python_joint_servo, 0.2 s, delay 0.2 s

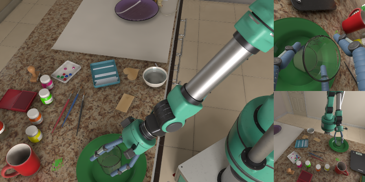R joints -75 -2 37 111 1 -14 88, 222 703 79, 20 72 -67, 17 65 74, 93. Torso joints 152. Camera -124 759 864, 55 -31 -77, -50 -86 -2
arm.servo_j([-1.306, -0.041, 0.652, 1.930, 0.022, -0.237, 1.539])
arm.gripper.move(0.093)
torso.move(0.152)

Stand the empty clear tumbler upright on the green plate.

arm.servo_j([-1.307, -0.030, 0.664, 1.927, 0.013, -0.260, 1.560])
arm.gripper.move(0.118)
